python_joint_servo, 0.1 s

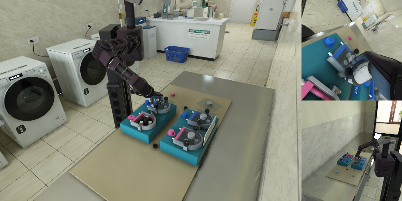R joints 48 110 -82 93 151 -53 -116, 281 -490 117, 19 -9 -98, 43 90 0, 17, tips 13 24 104, 20 54 105, 6 52 105, -8 36 47, -18 35 43. Torso joints 741. Base. Camera 399 -1299 691, -15 82 -55, 99 15 -5
arm.servo_j([0.833, 1.915, -1.426, 1.621, 2.630, -0.919, -2.025])
arm.gripper.move(0.017)
arm.move_thumb(0.013, 0.024, 0.104)
arm.move_index(0.020, 0.054, 0.105)
arm.move_middle(0.006, 0.052, 0.105)
arm.move_ring(-0.008, 0.036, 0.047)
arm.move_little(-0.018, 0.035, 0.043)
torso.move(0.741)
base.move(0.000, 0.000, 0.000)

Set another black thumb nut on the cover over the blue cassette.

arm.servo_j([0.914, 1.996, -1.517, 1.779, 2.559, -0.645, -1.722])
arm.gripper.move(0.002)
arm.move_thumb(0.014, 0.039, 0.100)
arm.move_index(0.019, 0.045, 0.103)
arm.move_middle(0.005, 0.047, 0.103)
arm.move_little(-0.018, 0.034, 0.044)
